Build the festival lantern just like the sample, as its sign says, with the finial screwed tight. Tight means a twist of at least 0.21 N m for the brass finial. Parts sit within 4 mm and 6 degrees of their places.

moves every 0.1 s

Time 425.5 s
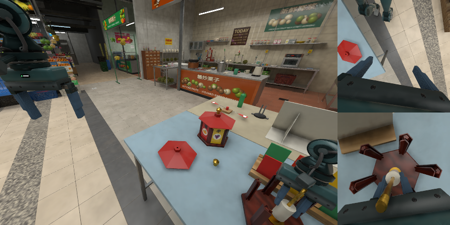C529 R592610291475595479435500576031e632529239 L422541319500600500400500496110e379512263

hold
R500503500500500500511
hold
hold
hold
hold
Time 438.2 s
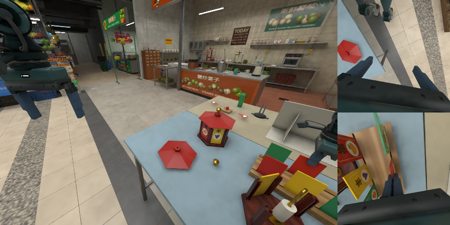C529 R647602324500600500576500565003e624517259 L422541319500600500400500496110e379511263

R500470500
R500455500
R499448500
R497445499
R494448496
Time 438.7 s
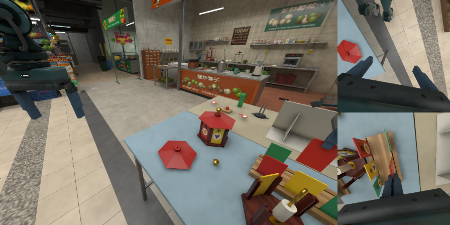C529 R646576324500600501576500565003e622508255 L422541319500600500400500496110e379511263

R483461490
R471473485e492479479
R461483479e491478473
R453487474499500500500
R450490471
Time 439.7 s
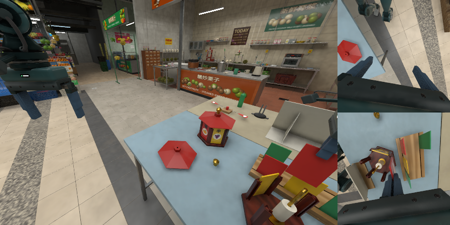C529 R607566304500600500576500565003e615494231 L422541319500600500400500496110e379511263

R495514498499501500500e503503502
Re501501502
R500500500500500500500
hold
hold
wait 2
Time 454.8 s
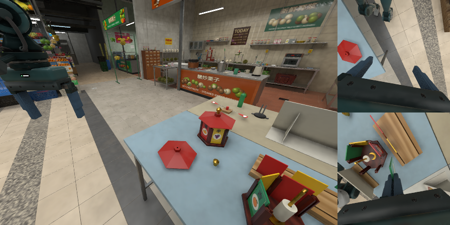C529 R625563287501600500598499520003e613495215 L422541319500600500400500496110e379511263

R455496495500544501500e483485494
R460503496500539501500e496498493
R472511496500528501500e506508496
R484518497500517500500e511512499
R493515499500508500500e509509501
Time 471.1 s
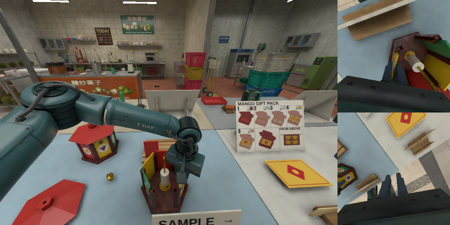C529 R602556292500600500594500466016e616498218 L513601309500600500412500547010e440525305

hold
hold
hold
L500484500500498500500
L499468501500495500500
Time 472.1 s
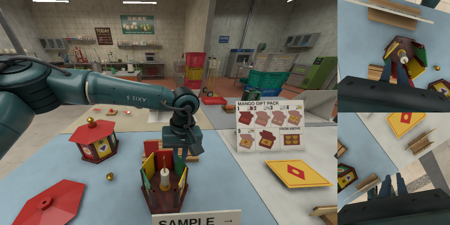C529 R602556292500600500594500466016e616498218 L508580315500600501401500487019e435512300

L487485517500443500500e495484492
L487491517500442500500e496486492
L487496516500443500500e497488493
L487499517500443500500e498490494
L487501517500443500500e499491495
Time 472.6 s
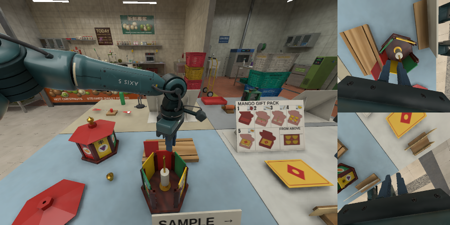C529 R602555292500600500594500466016e616497218 L501575324500600500465500406019e433505296

L488505517500443500500e500492495
L488507516500443500500
L488509516501443500500
L487509516501443501503
L487510516500443501500e506495497
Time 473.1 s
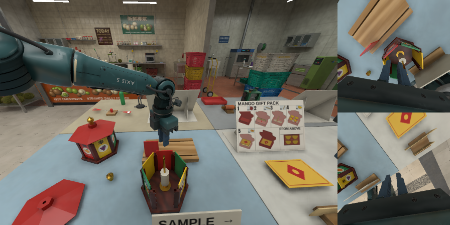C529 R602555292500600500594500466016e616497218 L495579333500600500567500426021e434502295

L487510517500443500500e507495497
L487509517501443500500e501502501
L487509516501443500500e494510506
L487510516500443500500e491515509
L487510517500443500500e493514508
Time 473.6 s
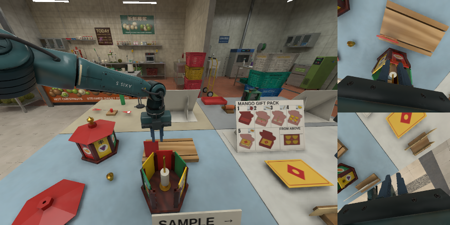C529 R602555292500600500594500466016e616497218 L488584342500600500597500524022e433504296

L487510517500443501500e494515507
L487510516500443501500e495514507
L487510516500443500500e494515507
L487510516501445501500e494515506
L490509513500456501500e496513505
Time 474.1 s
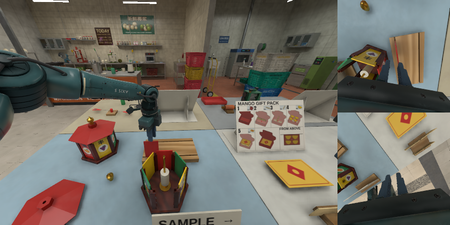C529 R602555292500600500594500466016e616497218 L480590351500600500525500597022e430513300

L494506509500469500500
L497503505501483500500
L499501501
L500500500500500500500
L500500500
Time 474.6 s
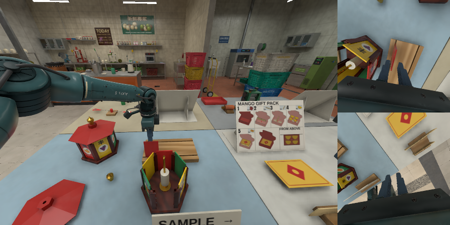C529 R602556292500600500594500466016e616498218 L479592354500600500496500600022e430514301

hold
hold
L500511500500500500496
L500522500500500500493
L500525500
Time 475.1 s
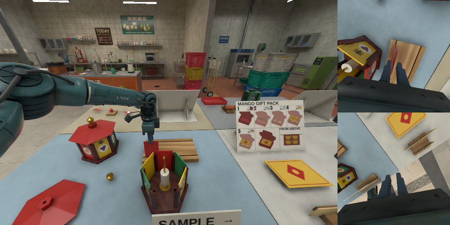C529 R602556292500600500594500466016e616498218 L479598354500600500496500600015e430517302

L500521500
L500512499
L500504500
hold
L500500500500500500485
hold
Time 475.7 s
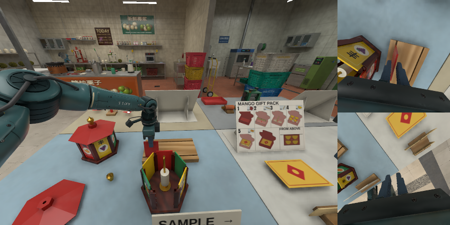C529 R602556292500600500594500466016e616498218 L479602354500600500496500600011e431520303

hold
hold
hold
hold
L500485500
L500468499500501500500
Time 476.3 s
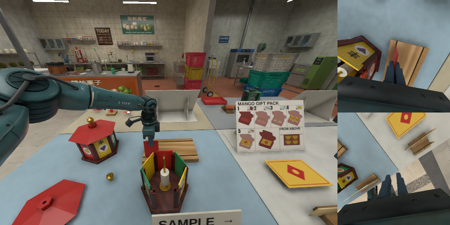C529 R602556292500600500594500466016e616498218 L479602354500600500496500600003e431518302

L501452496500506500500
L503443493500511500500
L504439490500517500500
L505443486499523500500
L506452482499530500500
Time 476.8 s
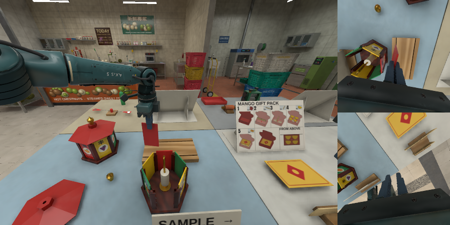C529 R602556292500600500594500466016e616498218 L480571349500600500521500598003e428506296

L508463478500537500500
L509475473500545500500
L511481470500551500500
L512484468500554500500
L511484467499555500500e493496495
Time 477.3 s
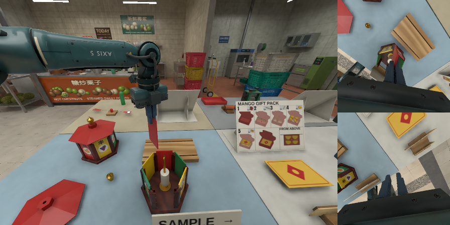C529 R602556292500600500594500466016e616498218 L486556334500600501588500547003e423501292

L511484467499556500500e495496495
L512485467500555500500
L512487467500555500500
L511491467499556500500
L511501467499556500500
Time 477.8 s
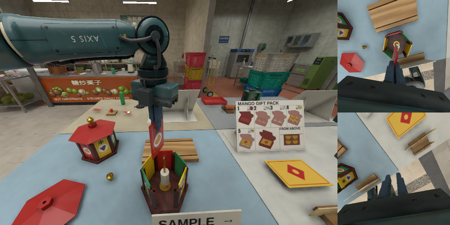C529 R602555292500600500594500466016e616498218 L491549318500600501589501455003e421501291

L511514468499555500500
L511529469499553500500e501517511
L511538471499549500500
L508536480499533500500
L504530489500518499500
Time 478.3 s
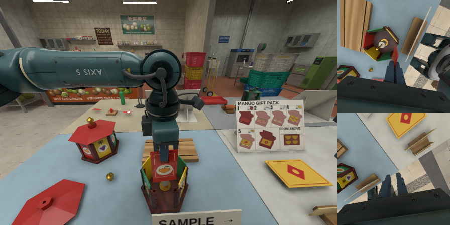C529 R602555292500600500594500466016e616497218 L497563300500600500510500400003e422510297

L501517496
L500505499500501500500
hold
hold
hold
hold
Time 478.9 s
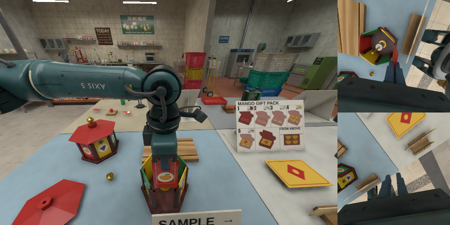C529 R602555292500600500594500466016e616497218 L497568299500600500504500400003e422512298

hold
L498506501
L497511501
L497511500499500499500
L499508500
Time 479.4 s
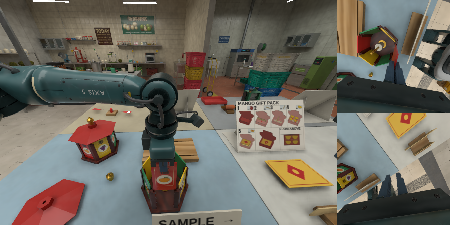C529 R602555292500600500594500466016e616497218 L496571299501600499504499400003e421514298

L500507500500500500500
L500506500
L500504500
hold
hold
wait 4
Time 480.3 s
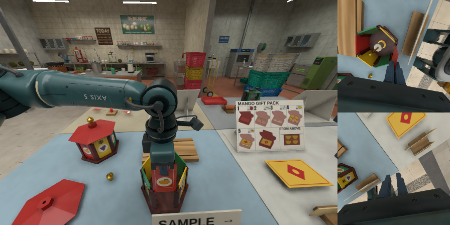C529 R602555292500600500594500466016e616497218 L496574299501600500504500400003e421515299

L500514500
L500530500
L500541500
L500543500e504518507
L500539500e504516506
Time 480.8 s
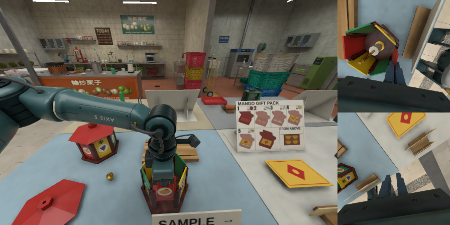C529 R602555292500600500594500466016e616497218 L496590299500600500504500400003e422523302

L500533500e504515505
L500523500
L500514500
L500506500
hold
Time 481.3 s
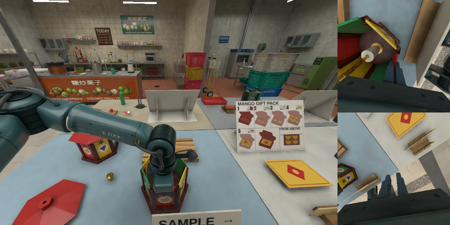C529 R602556292500600500594500466016e616498219 L496601299501600500504500400003e423528304

hold
L500503501500500500513
hold
hold
hold
L500499499
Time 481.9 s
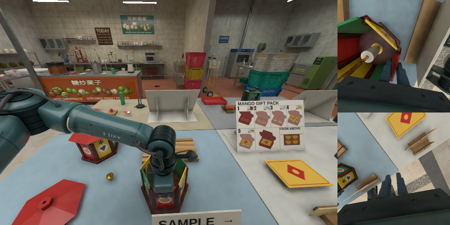C529 R602556292500600500594500466016e616498218 L496601299501600500504500400016e423528304

hold
hold
hold
L500484500
L498469500500500500503
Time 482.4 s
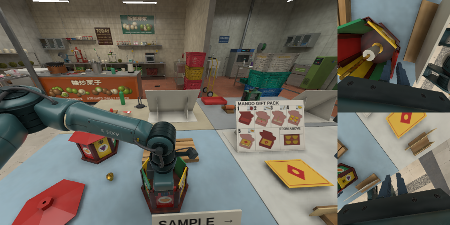C529 R602556292500600500594500466016e616498218 L496596299501600500504500400016e422527303

L491466500500501500500
L480473500500502500504
L463486500500502500500
L449500500500503500505
L440509500499504501500e444509471
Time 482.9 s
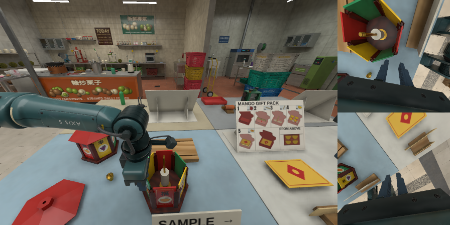C529 R602556292500600500594500466016e616498218 L478588300501600500499500400028e406523296

L437513500499504501505e443512464
L437514499500504501500e445516458
L436516499500504501505e449519452
L437517499500504500500e456519447
L437517499500504500505
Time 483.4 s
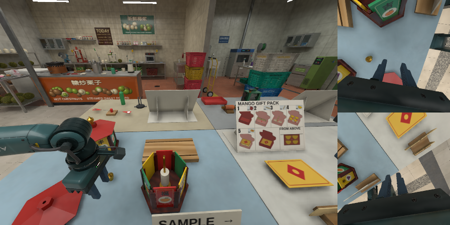C529 R602555292500600500594500466016e616498218 L443596300501600500492500400042e377532271

L436517500500504501500
L437517500500504501505
L437517500500504501500
L437517500500504501506
L437517500500504501500
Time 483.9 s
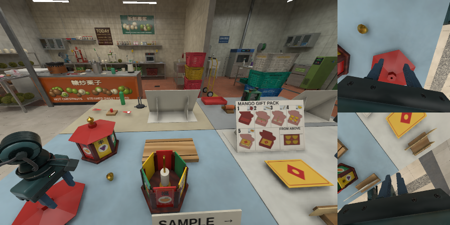C529 R602555292500600500594500466016e616498218 L409606300501600500484500401054e365542241

L440515500500504501500
L450512500500503501500
L465509501
L482505501500501501500
L494501500500501501503
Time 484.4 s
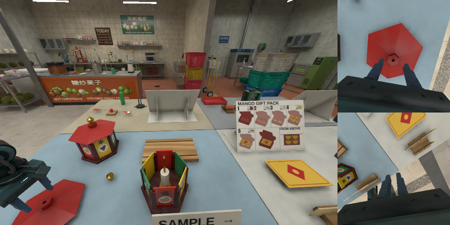C529 R602555292500600500594500466016e616498218 L389611300500600500480500402054e364545230

L499500500500500500500
hold
hold
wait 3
L500512501500500500493
L500523502500500501489
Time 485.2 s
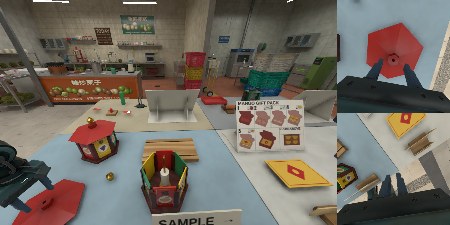C529 R602555292500600500594500466016e616497218 L389613300500600500480500402052e364545230

L500525502
L500521500
L500512500
hold
L500500500
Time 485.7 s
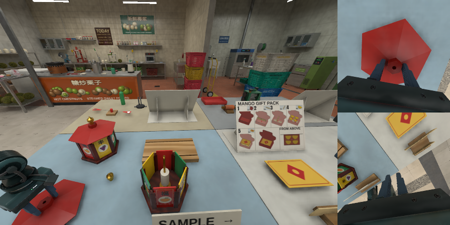C529 R602555292500600500594500466016e616497218 L389621301500600500480500402046e364546233

L500500500500500500460
L500500500500500500460
L500500500500500500460
L500500500500500500463
hold
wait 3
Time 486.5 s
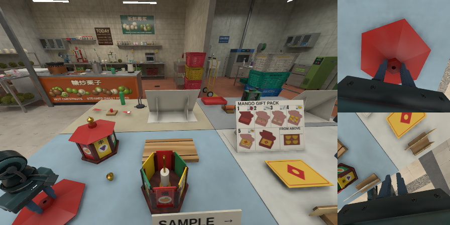C529 R602555292500600500594500466016e616498218 L389621301500600500480500402034e364546233

L501484500
L504468500500501500500
L514459500500505500500
L527457499500509500500
L541461499500513500500
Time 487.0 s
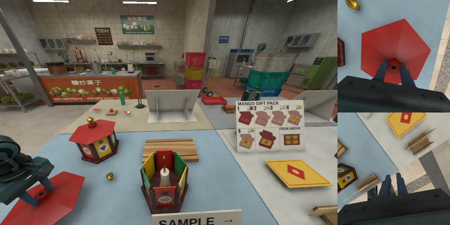C529 R602555292500600500594500466016e616498218 L395605300499600500473500404034e364545232

Re500500501 L551466499500516499500e502489526
L556469499499517499500e504484535
L556468499500517500500e507479539
L556469499500518500500
L556469499500518499500
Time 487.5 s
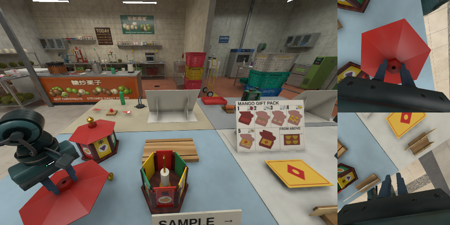C529 R602555292500600500594500466016e616498218 L425588299499600500444500417034e367535251

L557469499500518499500
L557469498500518499500
L556469499500517499500
L554470499500516499500e537469540
L545475499500514499500
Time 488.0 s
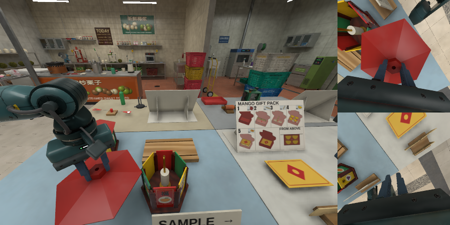C529 R602555292500600500594500466016e616498218 L455571298500600500420500439034e383520275

L532483500500510499500
L517491500500505499500
hold
hold
L500499500
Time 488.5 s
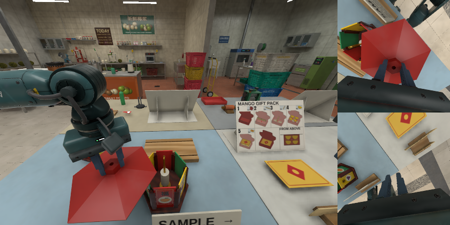C529 R602556292500600500594500466016e616498218 L463567297500600500415500447034e390516281

hold
hold
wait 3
L512500509
L526500518500500501500
L538501525e537491526
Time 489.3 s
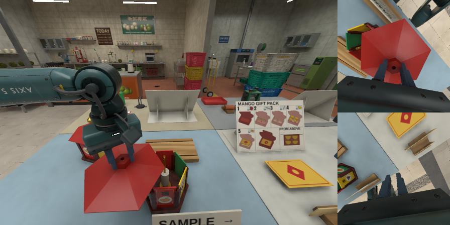C529 R602556292500600500594500466016e616498218 L469567301500600500415500447034e396515285

L544501528
L547501530501500500500
L545502530
L538504525501500500500
L527507518
